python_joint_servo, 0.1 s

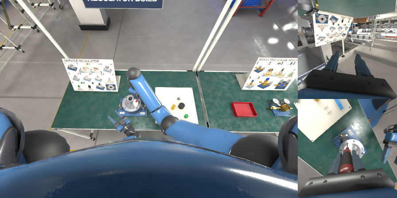R joints -38 25 86 0 -111 -27, 473 88 246, 0 0 -100, -91 42 0, 30. L joints -46 -20 83 -89 -96 105, 347 257 176, 65 76 3, -75 63 22, 49. Torso joints 845. Base. Camera 93 1 942, 45 1 -89, 2 -100 0
right.servo_j([-0.657, 0.438, 1.506, 0.002, -1.946, -0.474])
right.gripper.move(0.030)
left.servo_j([-0.810, -0.346, 1.442, -1.550, -1.681, 1.826])
left.gripper.move(0.049)
torso.move(0.845)
base.move(0.000, 0.000, 0.000)

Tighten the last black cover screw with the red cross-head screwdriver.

right.servo_j([-0.633, 0.484, 1.432, 0.001, -1.919, -0.966])
right.gripper.move(0.001)
